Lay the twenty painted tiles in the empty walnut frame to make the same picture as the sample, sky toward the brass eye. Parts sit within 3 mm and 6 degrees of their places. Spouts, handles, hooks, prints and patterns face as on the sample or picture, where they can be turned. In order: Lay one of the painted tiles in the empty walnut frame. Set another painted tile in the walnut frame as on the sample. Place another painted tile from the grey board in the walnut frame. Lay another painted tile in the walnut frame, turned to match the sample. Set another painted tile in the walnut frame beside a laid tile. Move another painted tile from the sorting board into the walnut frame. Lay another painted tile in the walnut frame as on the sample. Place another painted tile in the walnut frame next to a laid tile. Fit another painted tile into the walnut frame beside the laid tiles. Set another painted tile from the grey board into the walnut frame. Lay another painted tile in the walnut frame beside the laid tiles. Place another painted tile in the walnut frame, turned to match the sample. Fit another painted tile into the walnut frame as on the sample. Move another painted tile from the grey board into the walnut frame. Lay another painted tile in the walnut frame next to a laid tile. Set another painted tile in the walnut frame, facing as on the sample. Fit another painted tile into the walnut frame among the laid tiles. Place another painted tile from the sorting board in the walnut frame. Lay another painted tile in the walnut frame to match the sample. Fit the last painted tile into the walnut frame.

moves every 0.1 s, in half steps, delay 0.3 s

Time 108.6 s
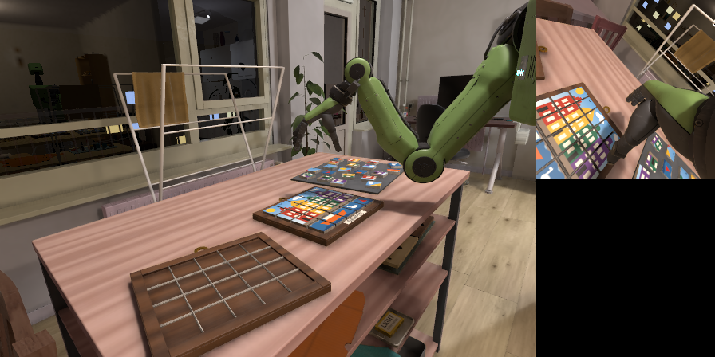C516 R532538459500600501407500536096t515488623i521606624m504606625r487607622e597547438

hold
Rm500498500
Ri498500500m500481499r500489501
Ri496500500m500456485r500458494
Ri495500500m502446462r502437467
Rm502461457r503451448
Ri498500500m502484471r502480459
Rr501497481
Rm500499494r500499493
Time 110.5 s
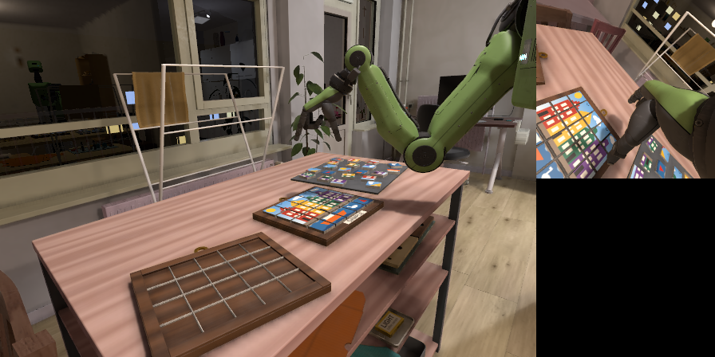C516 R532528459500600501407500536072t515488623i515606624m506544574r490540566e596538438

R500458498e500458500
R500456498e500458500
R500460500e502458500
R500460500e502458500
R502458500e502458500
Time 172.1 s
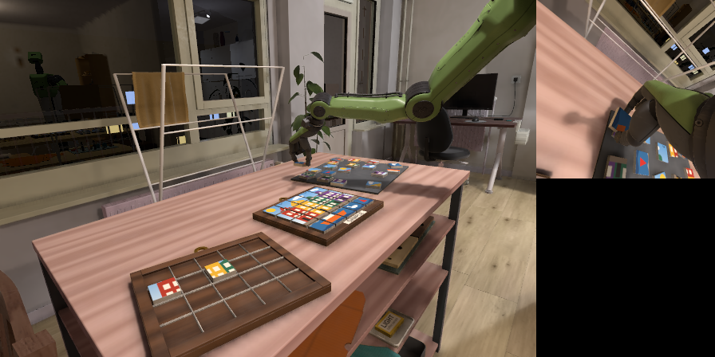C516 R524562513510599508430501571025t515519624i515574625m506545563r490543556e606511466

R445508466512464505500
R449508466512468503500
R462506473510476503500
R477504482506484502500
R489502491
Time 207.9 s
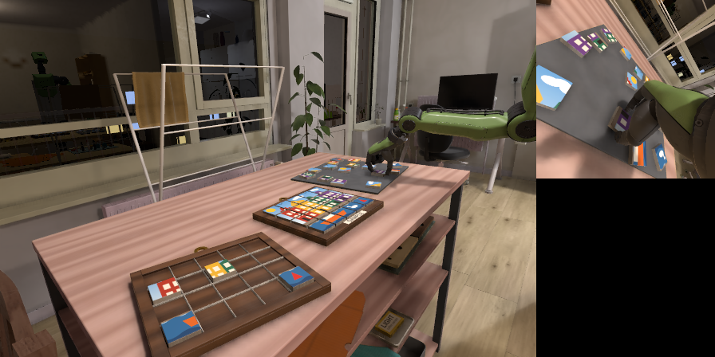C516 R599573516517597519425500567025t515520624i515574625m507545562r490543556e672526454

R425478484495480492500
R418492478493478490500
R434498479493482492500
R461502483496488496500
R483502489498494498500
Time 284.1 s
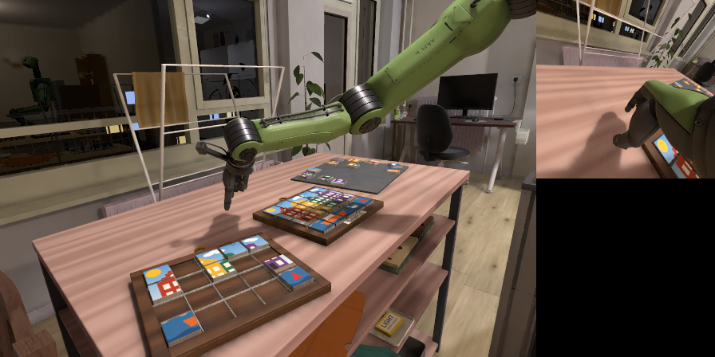C516 R474564444477597512510490599034t515513624i515580626m506544574r490540566e556511434

R502498500 B500500419
B500500421
B500500424
B500500428
R500500498 B500500434
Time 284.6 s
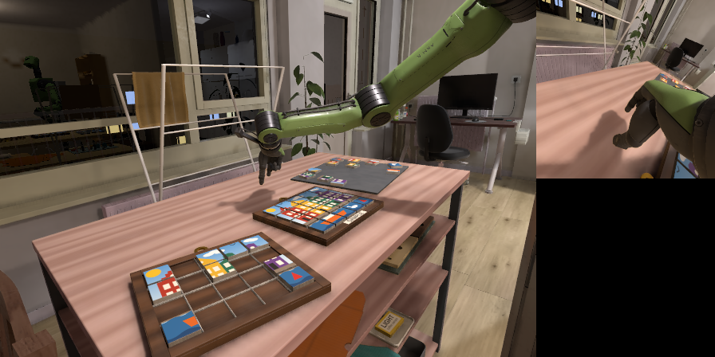C516 R501564493482597518539490592034t515513624i515580626m506544574r490540566e576511459

B500500442
B500500451
R500498498 B500500461
B500500472
R498498496 B500500483
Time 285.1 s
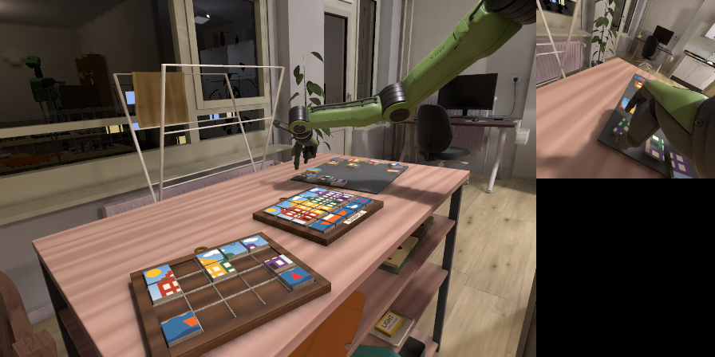C516 R533564526487597522560490580034t515513624i515580626m506544574r490540566e597511475

R498498496500498500500
hold
hold
hold
hold
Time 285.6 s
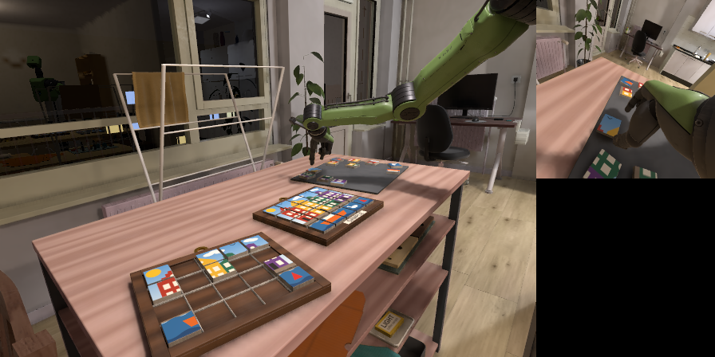C516 R544564535488597523565490575034t515513624i515580626m506544574r490540566e603511478

R497504510496500500500
R491508519494502500500
R488520525490502501500
R490530525490500503500
R493536517492498505500
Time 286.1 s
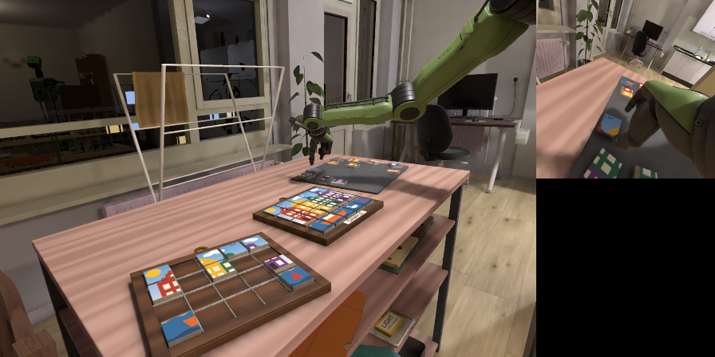C516 R544565536488597522565491576034t515513624i515580626m506544574r490540566e600510478

R498536506496498504500
R500528500498498504500
R502518498
R500508500
hold
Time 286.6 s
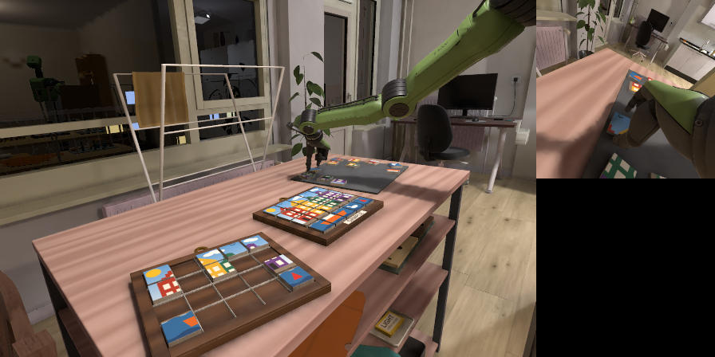C516 R542573540486598515565498576034t515513624i515580626m506544574r490540566e594509475

R500500500500500500500
Rt499504500i500495500
Rt499512500i500489500
Rt500505500i501495500
Rt501509499i501492499m500500497r500501498
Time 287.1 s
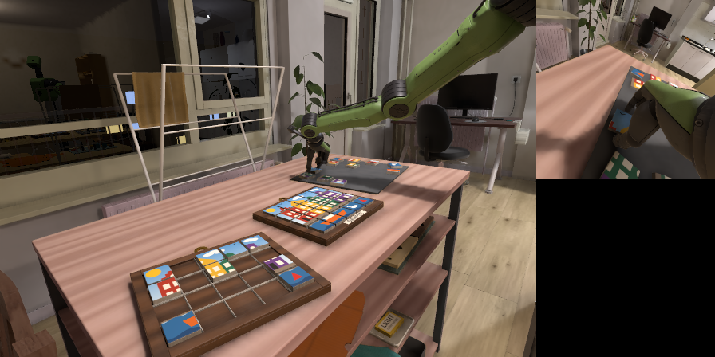C516 R542575540485598515564499576033t515514624i515579626m506544574r490540566e594509475

Rt501511498i502489498r500500497
Rm500500497r500500497
Rt501512498i501487497m500500497r500500497
Rm500500497r500500497
Rm500500497r500500497
R500498500m500500497r500501497
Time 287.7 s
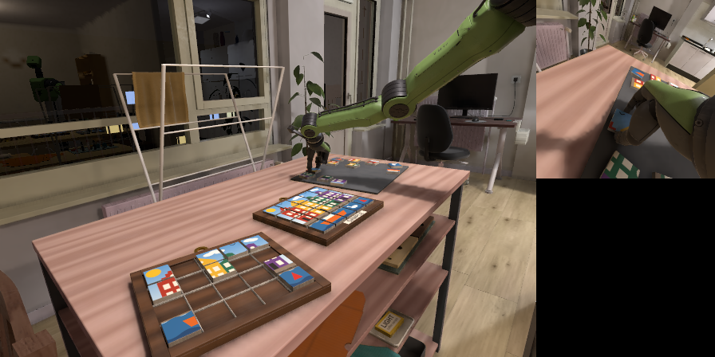C516 R542575540485598515564499576025t515519624i516574626m507544571r490540563e594509475

R500492500
R500482500502502498500t501513498m500500497r500501498
R500466498502500496500
R498456498504498494500m500501498r500501498
R496460498506490494500
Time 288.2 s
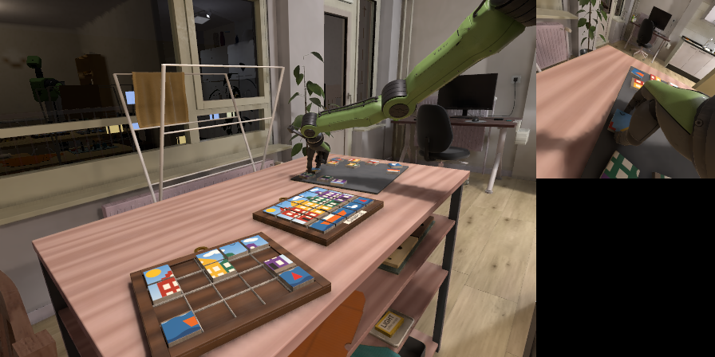C516 R542574540485598515565498576025t515519625i515573625m507544566r490541558e595509476

R494470496506480494500
R492482497506472494500
R492490495506470494500
R494496494506476496500
R496498496504484498500
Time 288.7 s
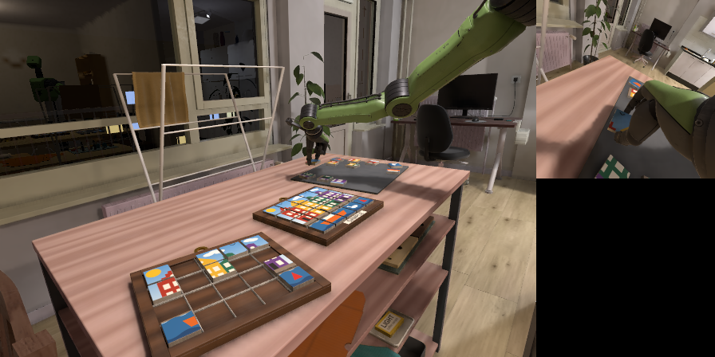C516 R541565539489598518556492582025t515519625i515573625m507545564r490542556e600509478

hold
R498500500500498500500
hold
hold
hold
